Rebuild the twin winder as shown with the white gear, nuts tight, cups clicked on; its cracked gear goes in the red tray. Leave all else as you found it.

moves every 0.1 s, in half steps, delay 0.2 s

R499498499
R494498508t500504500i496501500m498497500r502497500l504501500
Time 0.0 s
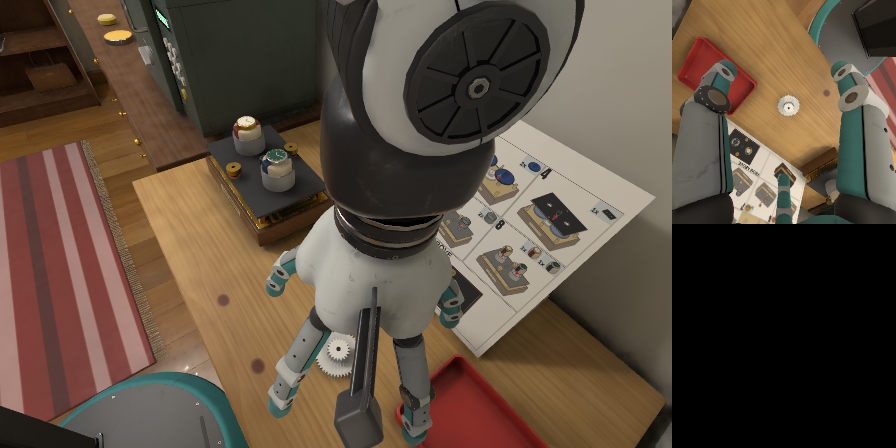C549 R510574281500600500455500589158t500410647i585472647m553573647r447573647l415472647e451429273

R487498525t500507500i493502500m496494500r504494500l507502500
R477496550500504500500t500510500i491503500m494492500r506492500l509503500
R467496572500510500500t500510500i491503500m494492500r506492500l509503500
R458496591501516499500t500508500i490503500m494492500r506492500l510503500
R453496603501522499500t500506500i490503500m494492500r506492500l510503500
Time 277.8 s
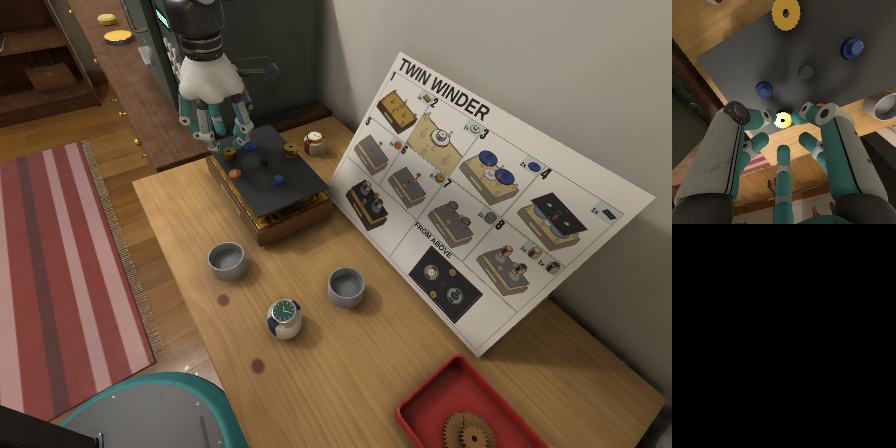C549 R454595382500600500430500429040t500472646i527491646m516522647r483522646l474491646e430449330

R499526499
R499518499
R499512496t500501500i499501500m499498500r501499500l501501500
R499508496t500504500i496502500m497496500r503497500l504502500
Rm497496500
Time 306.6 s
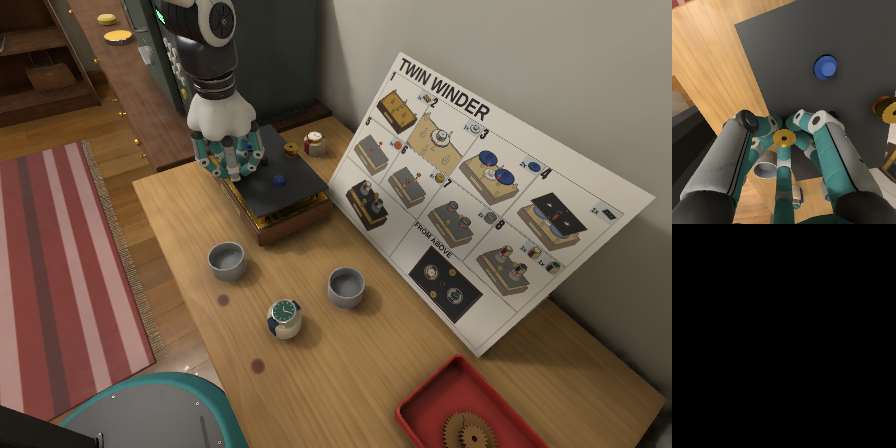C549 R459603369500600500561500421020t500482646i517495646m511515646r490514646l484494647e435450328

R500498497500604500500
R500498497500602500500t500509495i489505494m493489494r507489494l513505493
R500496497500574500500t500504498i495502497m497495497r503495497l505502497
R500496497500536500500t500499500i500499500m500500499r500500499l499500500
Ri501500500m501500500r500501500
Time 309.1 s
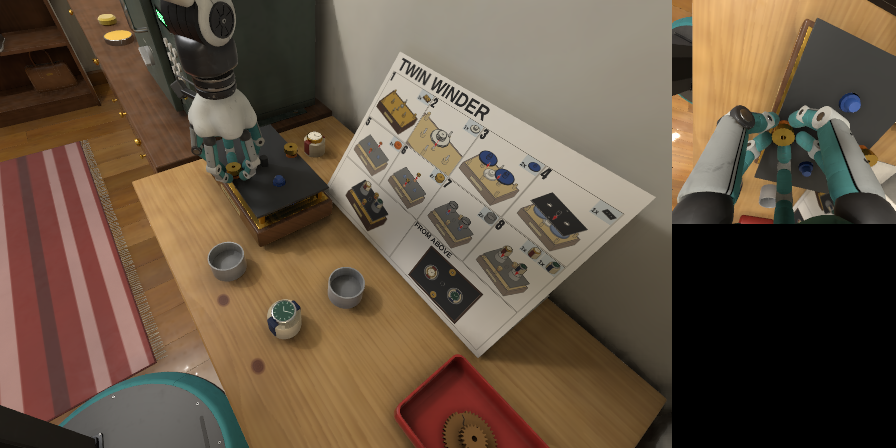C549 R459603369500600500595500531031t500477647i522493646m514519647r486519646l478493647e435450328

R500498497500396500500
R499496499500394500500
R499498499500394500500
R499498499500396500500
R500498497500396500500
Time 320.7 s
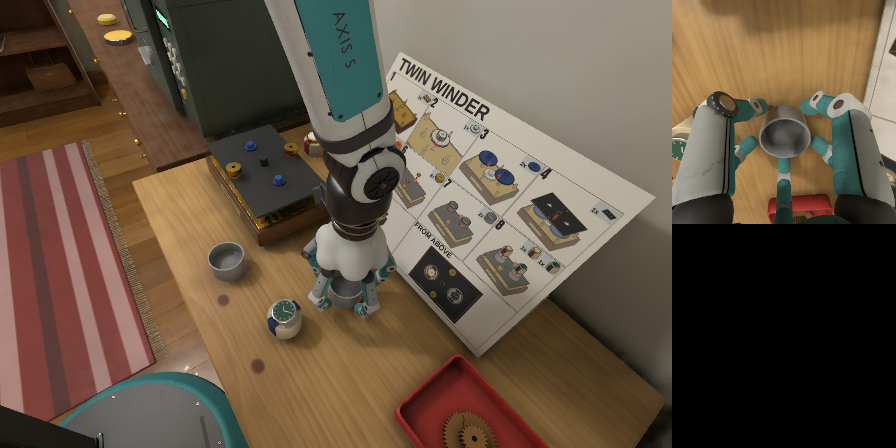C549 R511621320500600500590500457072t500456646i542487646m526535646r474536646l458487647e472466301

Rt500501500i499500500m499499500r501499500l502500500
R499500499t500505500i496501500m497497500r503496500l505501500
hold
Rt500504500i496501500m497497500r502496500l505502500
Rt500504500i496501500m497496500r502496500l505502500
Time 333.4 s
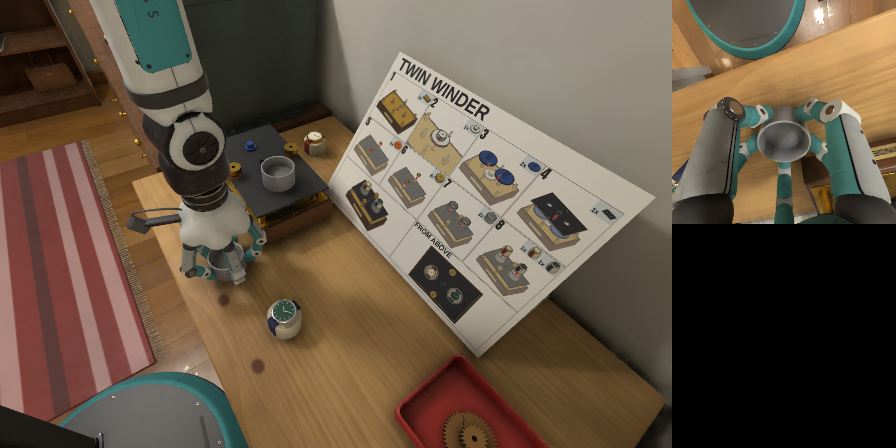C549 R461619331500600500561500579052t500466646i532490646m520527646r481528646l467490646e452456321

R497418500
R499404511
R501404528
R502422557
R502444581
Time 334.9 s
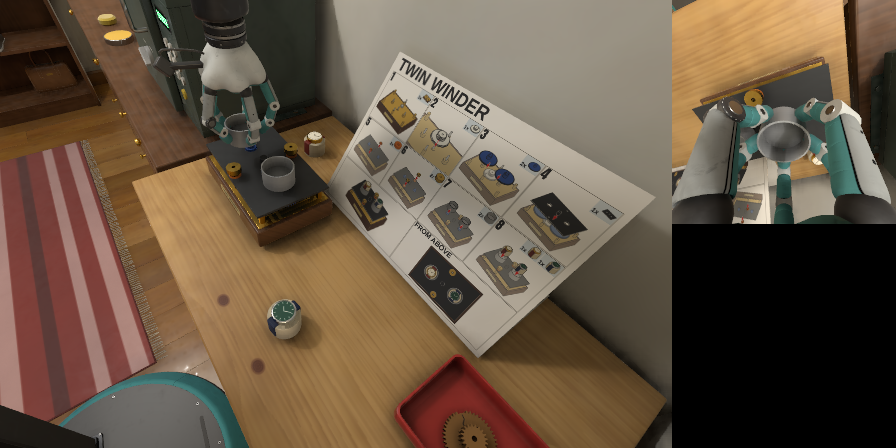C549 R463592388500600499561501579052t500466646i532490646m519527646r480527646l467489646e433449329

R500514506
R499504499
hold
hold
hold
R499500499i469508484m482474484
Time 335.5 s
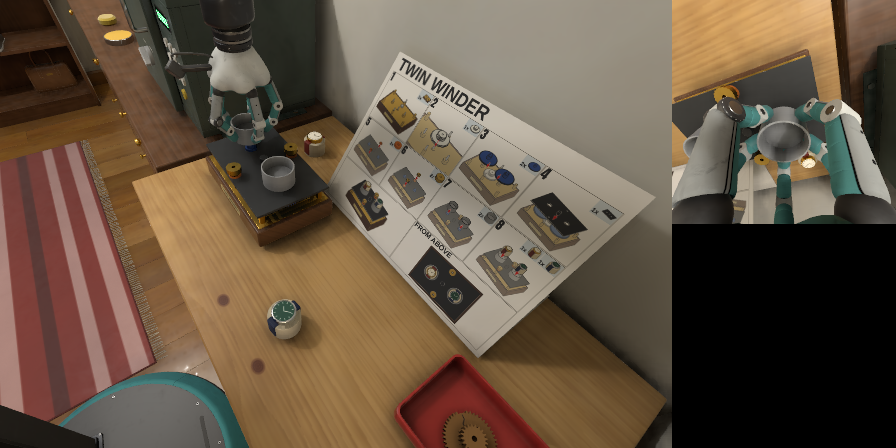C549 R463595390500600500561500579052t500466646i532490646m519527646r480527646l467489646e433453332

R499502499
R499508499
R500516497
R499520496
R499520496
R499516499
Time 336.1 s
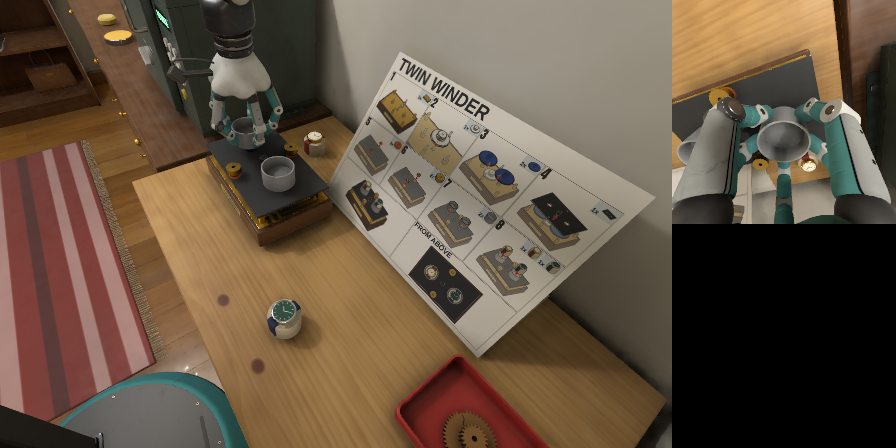C549 R463599390500600500561500579051t500466646i532490646m520527646r480527646l467489646e434456333

R499516499
R500518497
R500520497
R499516499
Ri469510483r520473482
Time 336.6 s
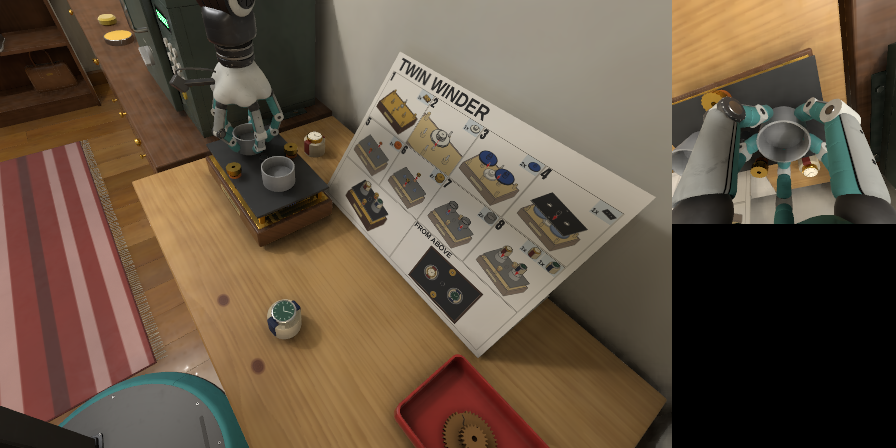C549 R463601390500600500561500579051t500466646i532489646m520527646r480527646l467489646e435458334

R499506496
R499502496
R500500497
hold
hold
R499496496
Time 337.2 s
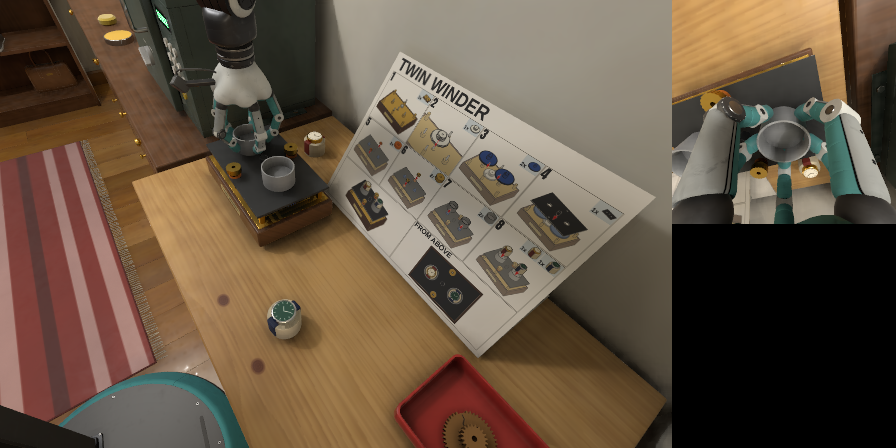C549 R463601390500600500561500579051t500466646i532489646m520527646r481527646l467489646e435458334

hold
R499498499
hold
Rt500520491i473509486m483478486r516476486l528509486
Rt500509497i488504496m492490496r507489496l512504496
R497500497t500499500i500500501m500500501r501500500l500500501
R499502496i501500500m501500500r500501500l499500500
Rm500500499
Rt500500499i500500499m500500499r500500499l500500499
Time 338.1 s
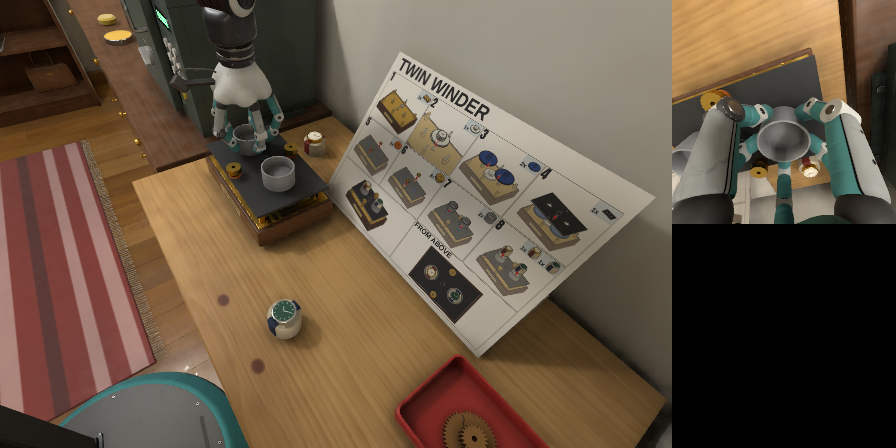C549 R463601390500600500561500579054t500464646i533489647m521528647r480529647l466489647e434458334

Rt500498500i501499500m501501500r499501500l499500500
Rt500494500i506498500m504505500r496505500l494498500
Rt500492500i508497500m505507500r494507500l492497499
R499498499t500495500i506498500r496505500l494498500
Rm501503500r498502500l498499500
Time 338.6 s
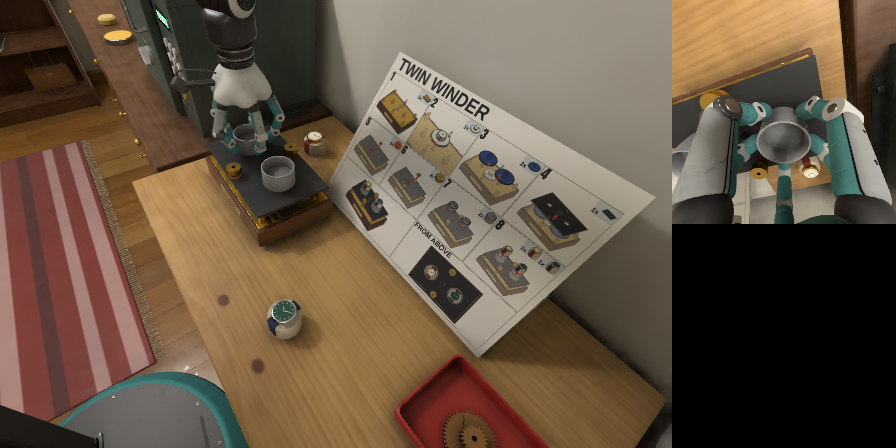C549 R463602390500600500561500579063t500460646i537488646m523531646r477532647l462488647e435458334

hold
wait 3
R499490496
R499478496
R500462497
R500452497r500499500l501500500
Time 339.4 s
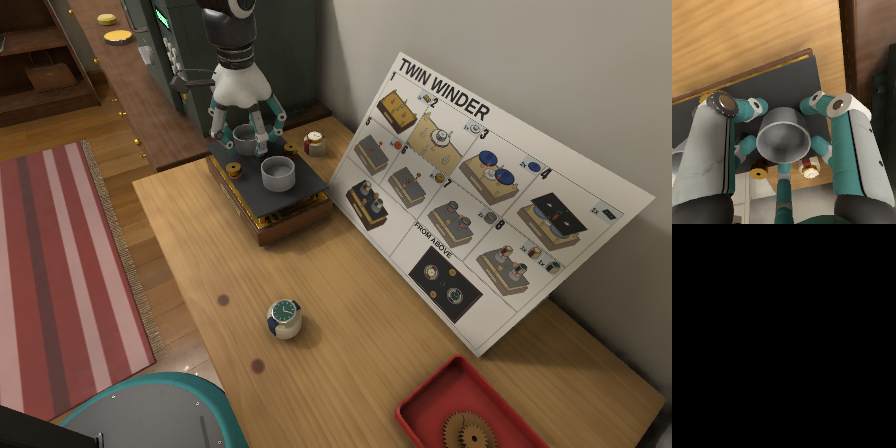C549 R463600390500600500561500579071t500456646i542486646m525535646r474535646l459486646e434456334

R505446479t500504500i496501500m498497500r502497500l503501500
R513450451i494502499m497495499r504495499l506502499
R522458422500498500500t500499500i500500501m500500501r501500500l500501500
R526470400500496500500t500501500i499501500m499499500r500499500l501500500
R531478390500496500500t500507498i490503497m494492497r506492497l510503497
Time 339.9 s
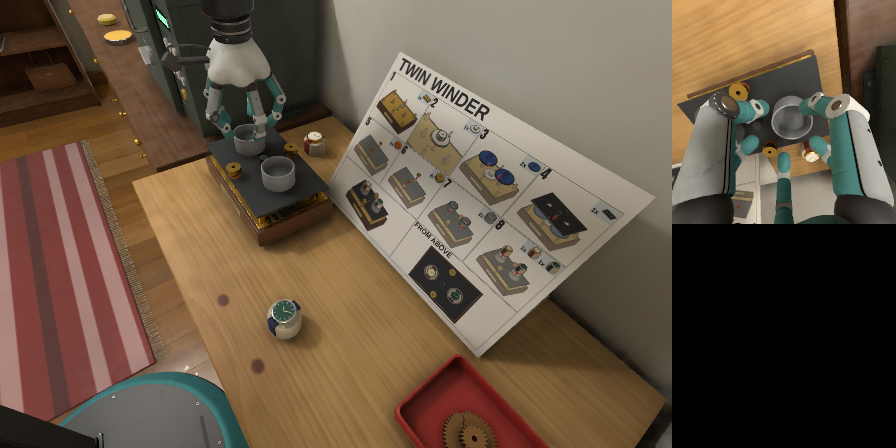C549 R465587381500600500560500580064t500459646i538487646m524533646r477532646l462488646e434445325

R531484387500496500500t500500501i499500500m500499500r500500501l500500501
R531492387497494500500t500499501r499502501l498499501
R531500387497494500500
R531510387499494499500m501502501
R531520387500494500500i501500500l499500500
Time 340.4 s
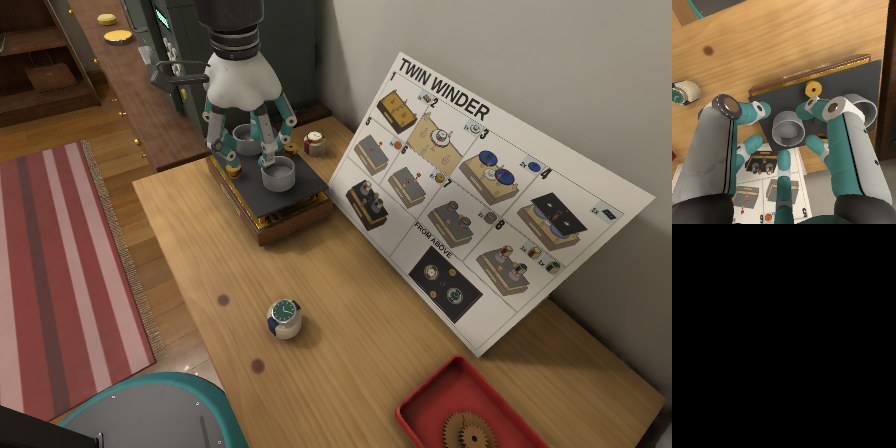C549 R474584352500600500556500583063t500460647i537488646m523532646r477532647l463488647e439435310

R529530391500494500500
R529538394499494499500
R527544395499494499500
R527546395499494499500
R525548405
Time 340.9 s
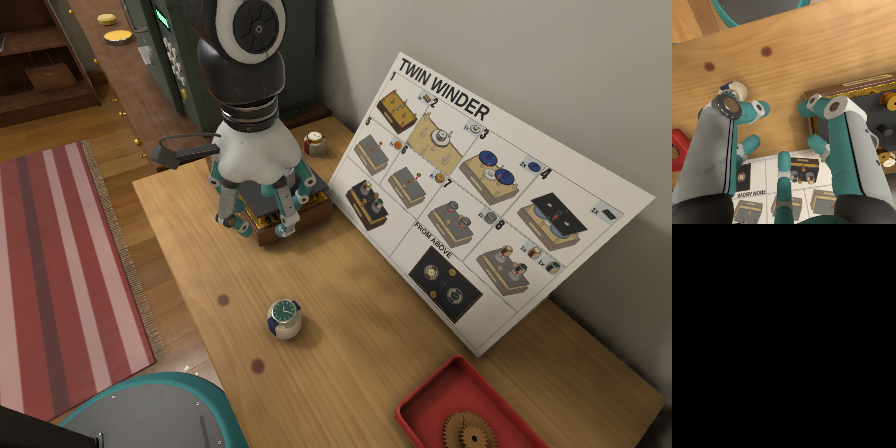C549 R482593323500600501551500586064t500460647i538487646m524533647r477533647l462488647e450437300

R522550419
R513546446
R506536471
R501520489
R500506497500498500500
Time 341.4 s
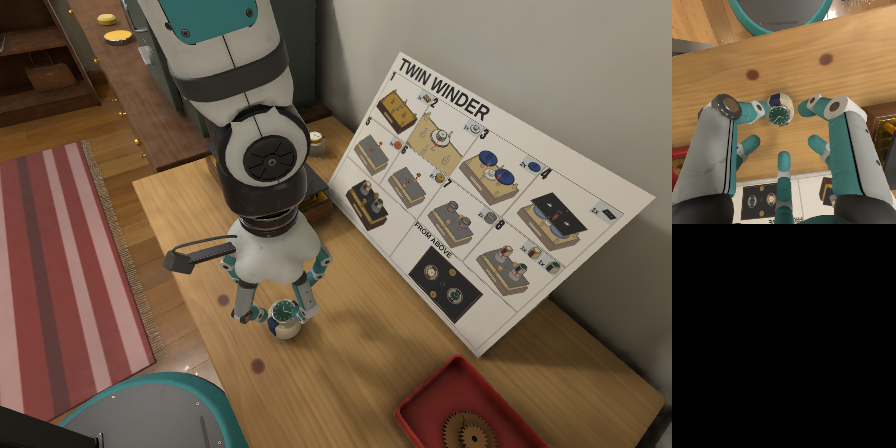C549 R487606305500600500550500586064t500460647i538487646m524533647r477533647l462488647e462445294

hold
R499498499500500500500
hold
hold
R500512500
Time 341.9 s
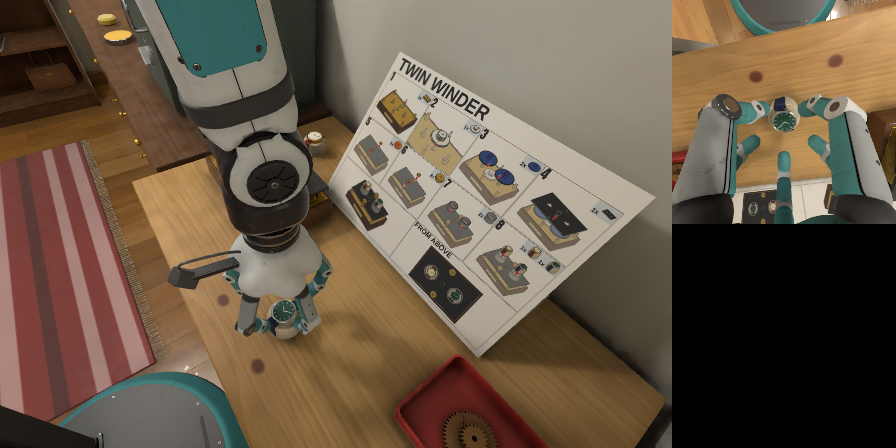C549 R487607305500600500550500587064t500460647i538487646m524533647r477533647l462488647e463446294

R501528501
R503538500
R499542499
R497534497
R499524499
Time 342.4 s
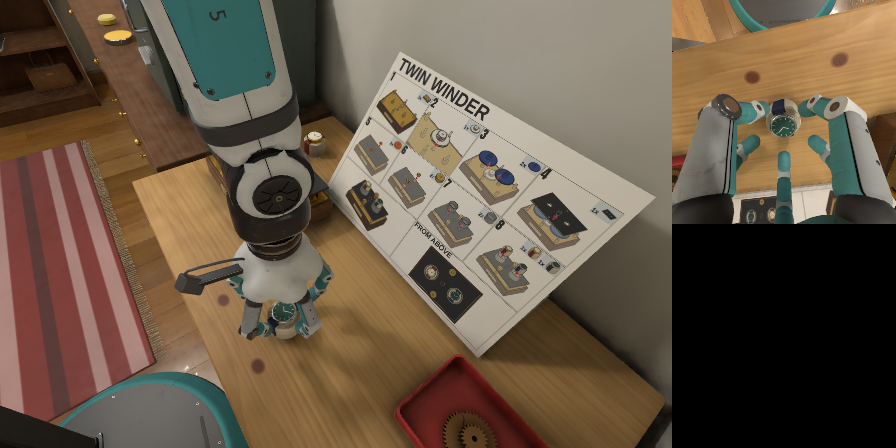C549 R488613306500600500550500587064t500460647i538487646m524533647r477533647l462488647e467453296

hold
R499502499
hold
Rt500504500i497501500m498497500r502497500l503501500
R500500497t500505500i496502500m497496500r503496500l505502500
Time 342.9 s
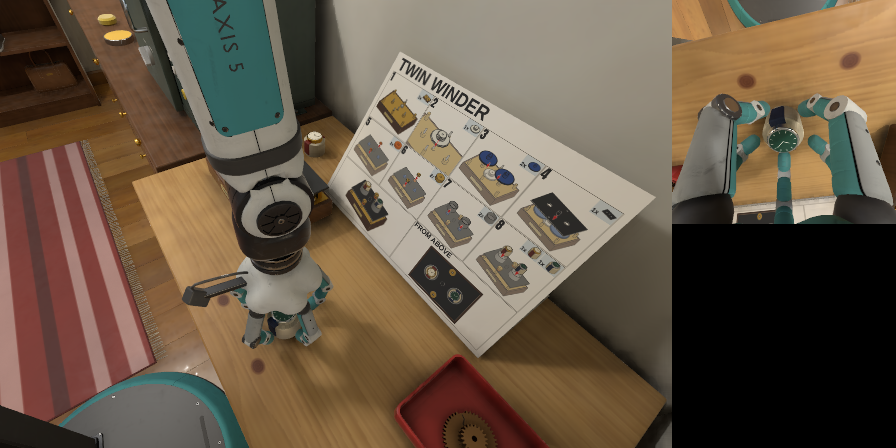C549 R488618306500600500550500587064t500460647i538488646m524533647r477532647l462488647e469455297

Rt500505500i496502500m497496500r503496500
Rt500505500i496502500m497496500r503496500l505502500
Rt500505500i495501500m497496500r503496500l505501500
Rt500505500m497496500r503496500l505501500
Rt500505500i495501500m497496500r503496500l505501500
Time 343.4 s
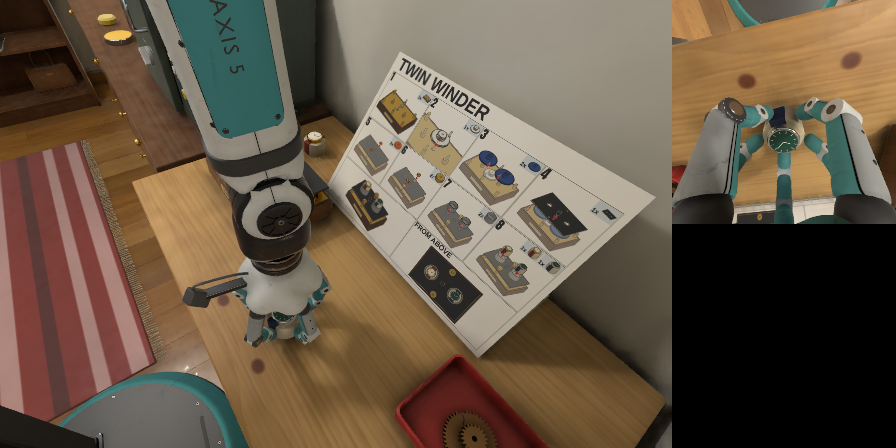C549 R488618306500600500550500587050t500467647i532490647m520527647r481527647l468490647e469456296

Rt500501500i495502500m499498500r501498500l505502500
R499500499t500502499i499501499m499498499r501498499l502501499
Rt500507497i493502497m494492496r505492496l508503496
Rt500512495i486504493m490486493r510487493l515505493
Rt500515494i482506492m488484491r512484491l518506491
Rt500514494
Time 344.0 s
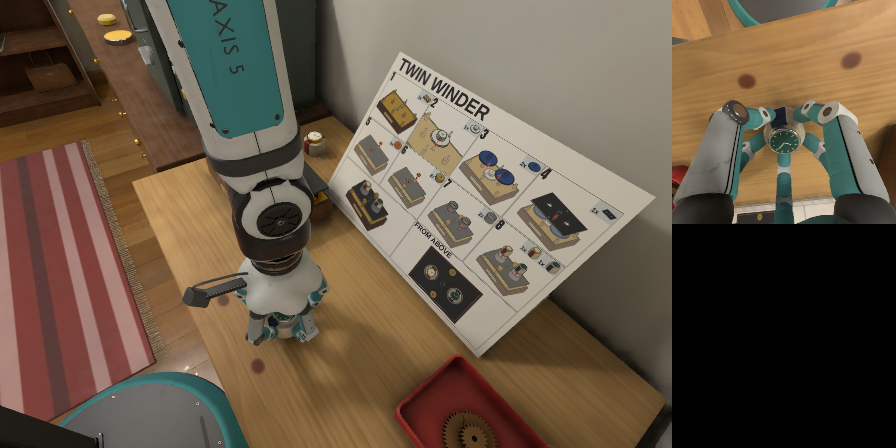C549 R488618306500600500550500587044t500470647i529490646m518525647r483524646l472491646e469456297

Rr511485492
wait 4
R499480501
R498462507
R496440525500502500500
R490426546
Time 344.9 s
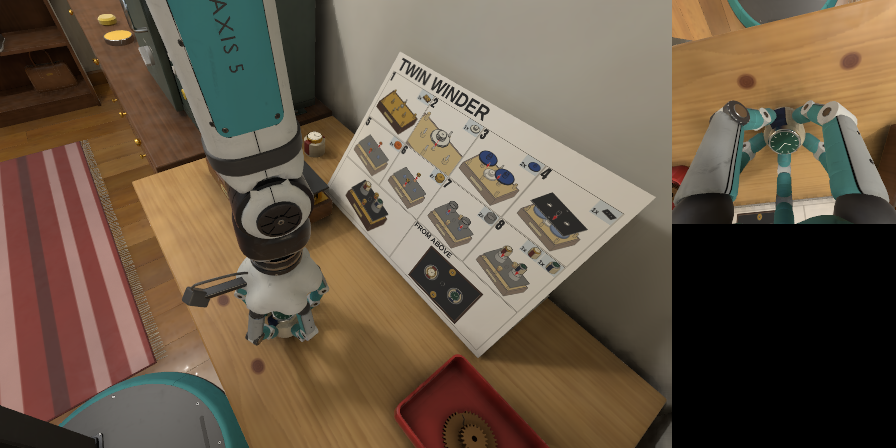C549 R488614307500600500550500587044t500471646i529491646m518525646r483524646l472491646e467452296

R492420566500504500500
R490424576500506500500
R488426583500508500500
R488430586501508501500
R488440591501508501500
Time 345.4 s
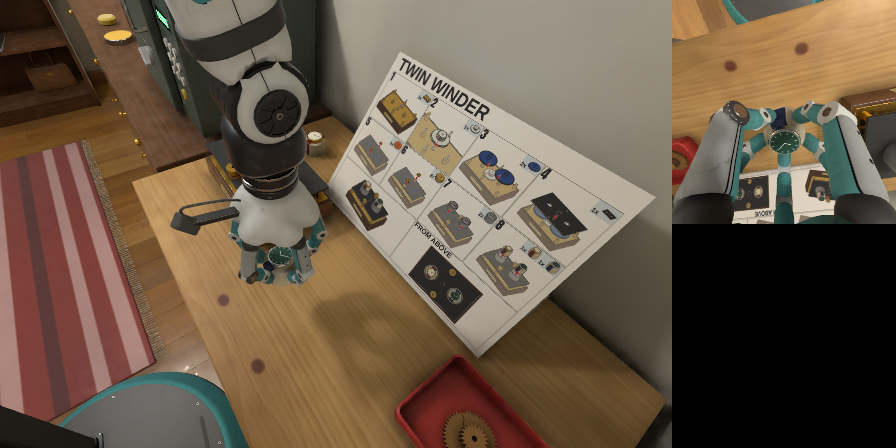C549 R486597322501600500553500585044t500471646i529491646m518525646r483524646l472491646e452438301

R487452597501508501500
R487464603500506500500
R485478604500506500500
R487494600
R488506589501504501500
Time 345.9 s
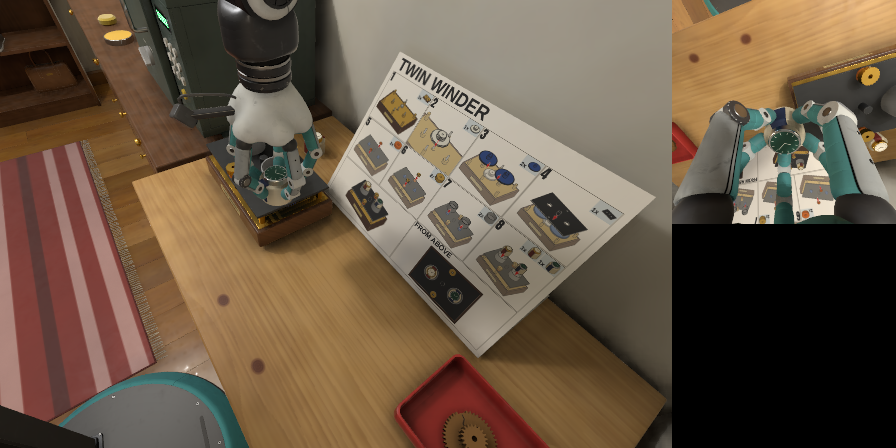C549 R482583351500600499559500580044t500471646i529491646m518525646r483524646l472491646e442437310

R491518559
R496524528
R498516507
R499504499
hold
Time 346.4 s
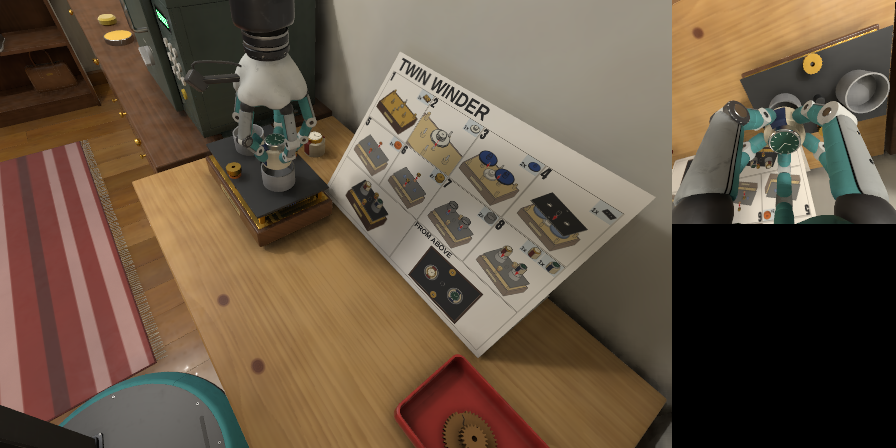C549 R480588366500600499561501579044t500471646i529491646m518525646r483524646l472491646e442443318

hold
hold
R499498496501500499500
R499500496
R499504496
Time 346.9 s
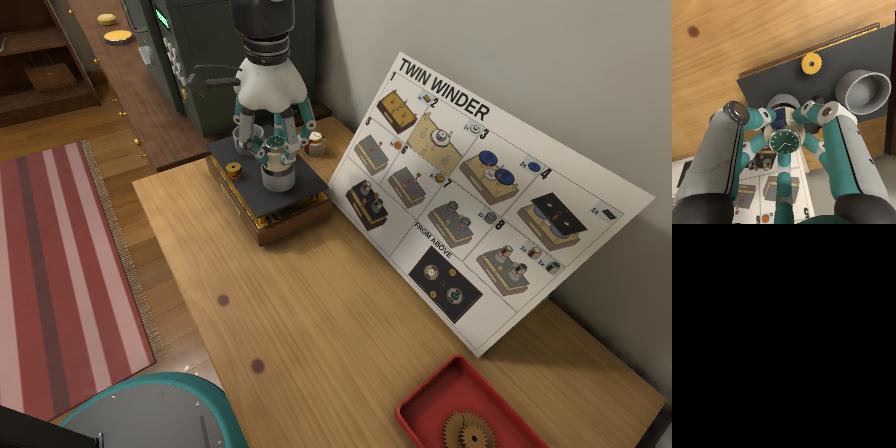C549 R480588366500600500561500579044t500471646i529491646m518525646r483524646l472491646e442443318

R499508496
R499508496
R500508497
R500508497
R497508497
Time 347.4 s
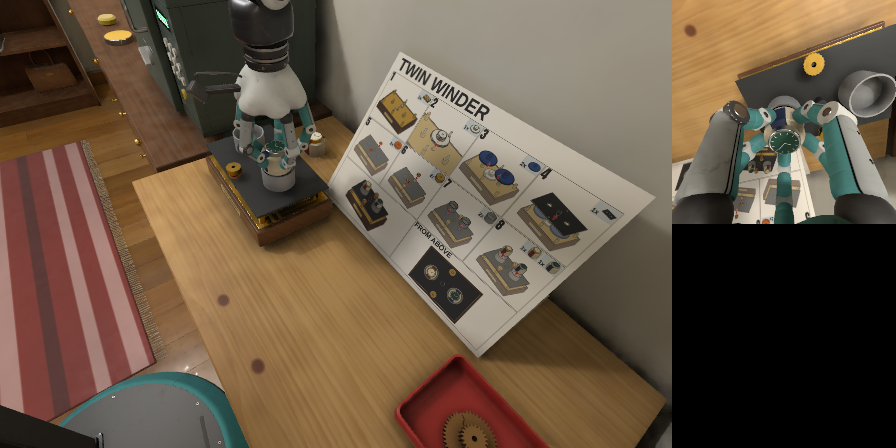C549 R480591365500600500561500579044t500471646i529491646m518525646r483524646l472491646e443445319

R497510497
R499510499
R500508497
R500508497t500511495i487505494m491487493r509487493l514504494
Rt500504498i495502498m496495498r503495498l505502498
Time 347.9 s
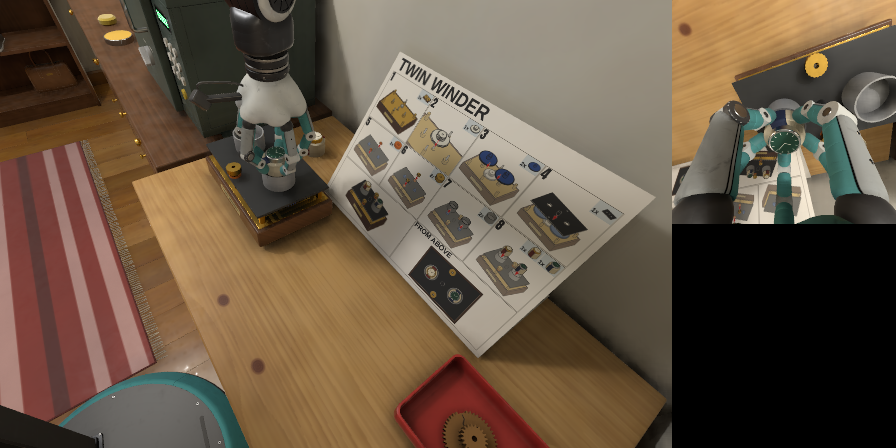C549 R480594365500600500561500579044t500471646i529491646m518525646r483524646l472491646e443447320

Rt500499500i500499500m500501500r500501500l499500500
hold
Ri501500500m500501500r500501500
Rt500499500m501500500l500500499
Rt500497500i502500500m502502500r499502500l498499500
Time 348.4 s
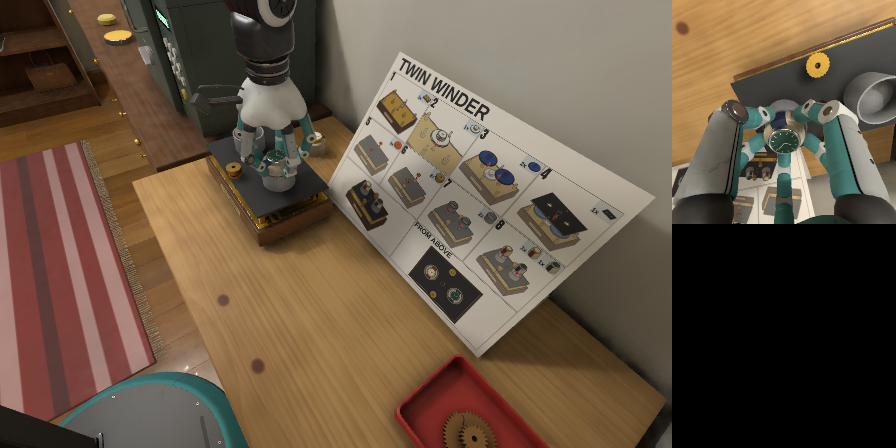C549 R480594365500600500561500579048t500469647i530490646m519526647r482526647l470491646e444447320

Rt500493500i506498500m504505500r496505500l494498500
Rt500493500i508498500m504506500r495506500l492497500
Ri505498500m503504500r496504500l494498500
Rr498502500
hold
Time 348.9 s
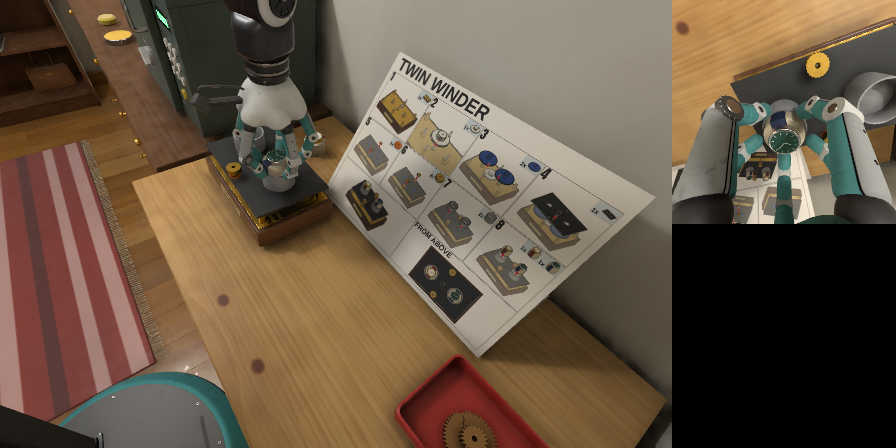C549 R480594365500600500561500579063t500461647i537488646m523532647r477532647l463488646e444447320

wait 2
R499490499
R499478499
R500464497
R501454501t500499500i501500500
R506450524
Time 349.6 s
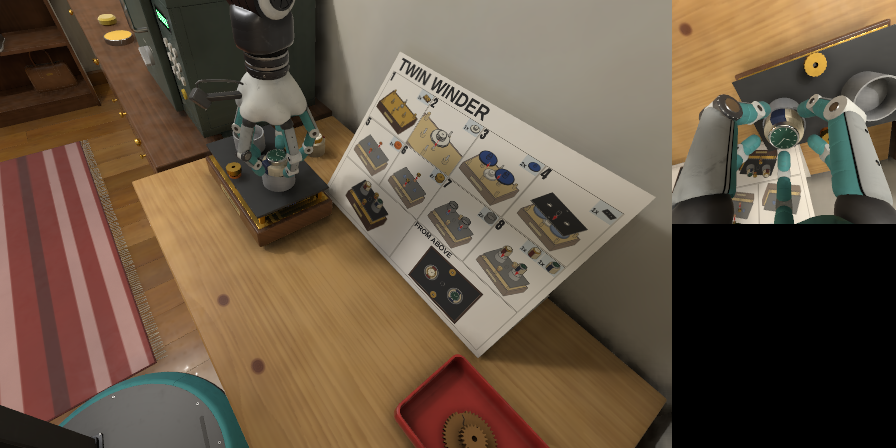C549 R480589366500600500561500579063t500461647i537488646m523532647r477532647l462488646e442445319

R515452553500498500500
R526466587500496500500
R531488607500494500500
R532514611500492500500
R531536607500492500500
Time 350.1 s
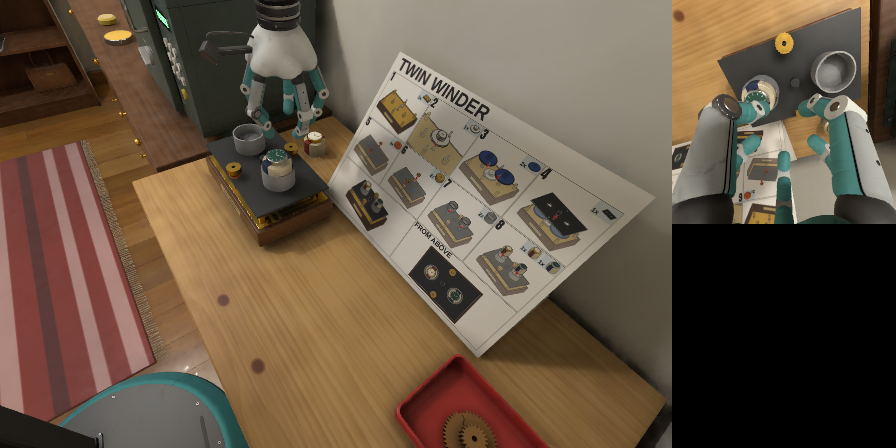C549 R485581383500600500559500581064t500460647i538488646m523532647r477532647l462488646e441448323

R531556598501492501500
R527570591503494500500
R521574575501496499500
R516570560503496497500
R512560540
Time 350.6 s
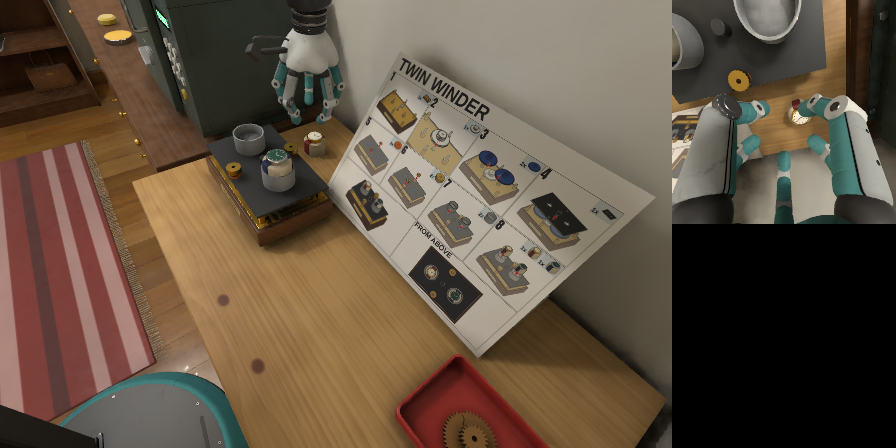C549 R493596409499600499554501584064t500460647i538488646m523532647r477532647l462488646e446479337

R506546519
R501524504
R500506500
R500498497
hold
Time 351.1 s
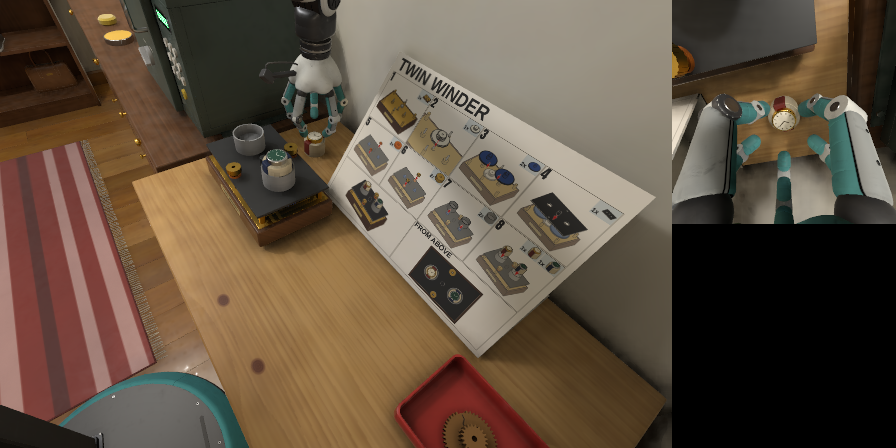C549 R494607416500600500553500585064t500460647i538488646m523532647r477532647l462488646e446495339

hold
hold
R499512496
R499526496
R499538496
R500540497
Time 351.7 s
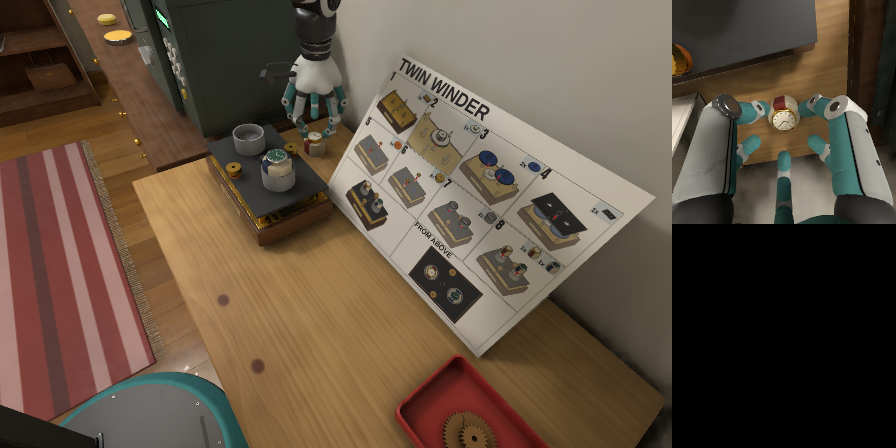C549 R494610415500600500553500585064t500460647i538488646m523532647r477532647l462488646e446497339

R497534497
R497522497t500502500i499500500m499498500r501498500l501500500
R497510497t500505500i496501500m497495500r503496500l504501500
Rt500505500r503496500
R500498497t500505500i496502500m496495500r503496500l504501500
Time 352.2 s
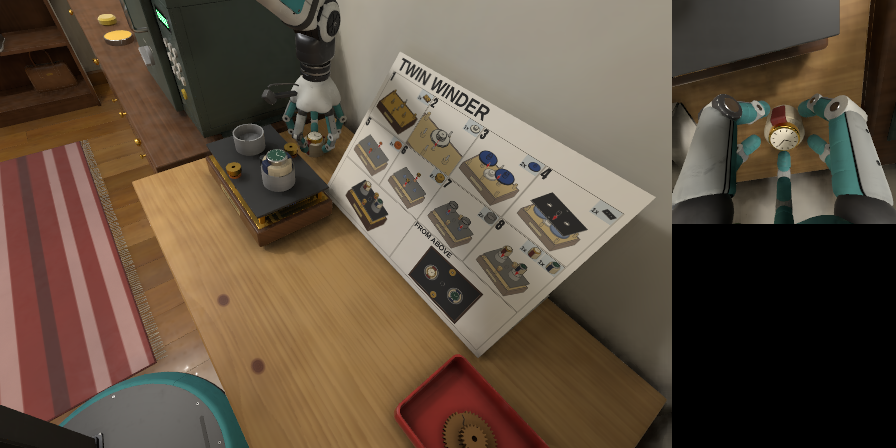C549 R494618415500600500553500585060t500462647i537488646m522530647r478531647l463488646e446505339

Rt500505500i496502500m496496500r503496500l504501500
Rt500505500i496501500m496495500r503496500l504502500
Rt500505500i496501500m496495500r503496500l504502500
Rt500500499i496501500m500499499r503496500l504502500
Rt500500499i495501500r500499500l504501500
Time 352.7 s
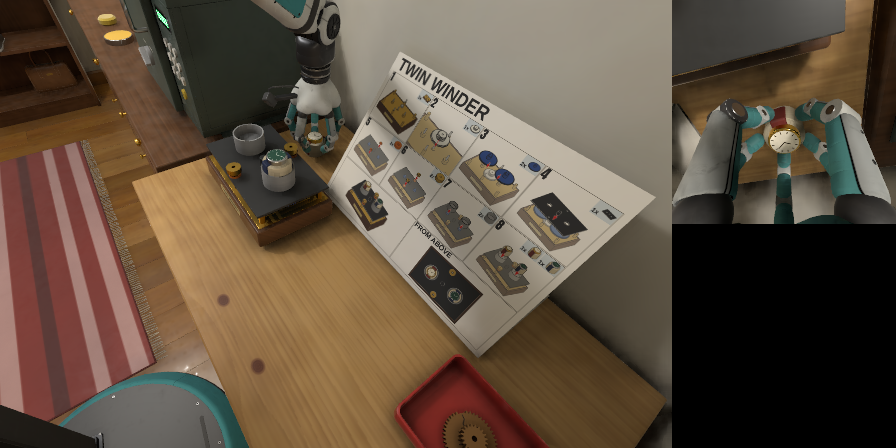C549 R495618415500600500553500585047t500468647i532490646m518525647r482525647l469490646e446506339

Rt500503499i499500500m498497499r501498499l501500500
Rt500508498i493502497m493491496r505493496l506502497
R497496497t500513496i486505494m489485493r510487493l513504494
R497482497t500515494i481506491m487482490r512484491l517506492
R496462496
R492434491500500500500m488483491
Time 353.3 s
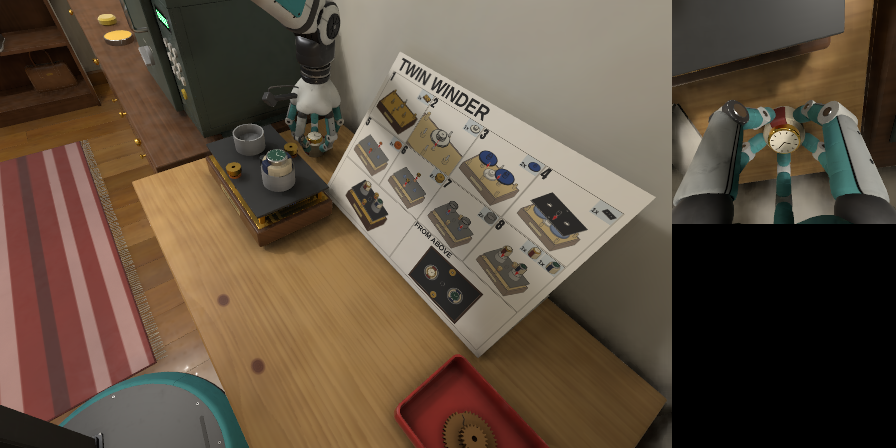C549 R494616415500600500553500585043t500470647i529491646m517524647r483523646l472491646e446504339

R484414485500502500500i483506492l516505493
R473404476500504500500
R459406466499506501500
R446418454499506501500
R434434447499508501500
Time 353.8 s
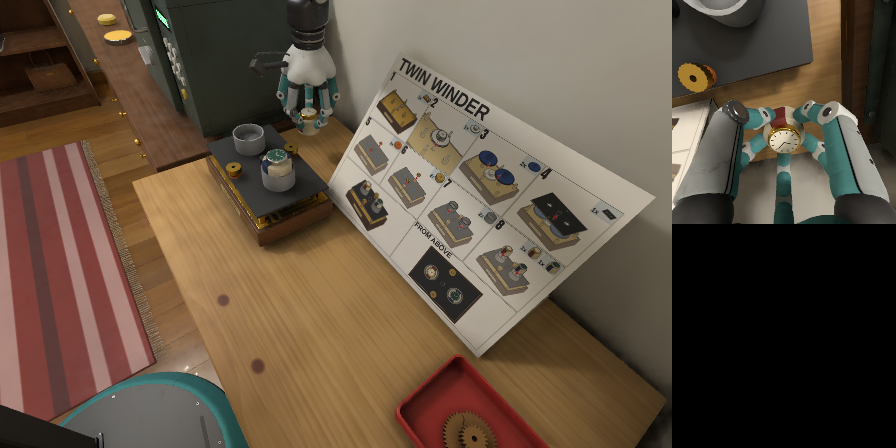C549 R489596411500600500555499584043t500470647i529491646m517524647r483523646l472491646e444477338

R424450439500508500500
R420464437500506500500
R423480437499504501500
R431494444499504501500
R454510460
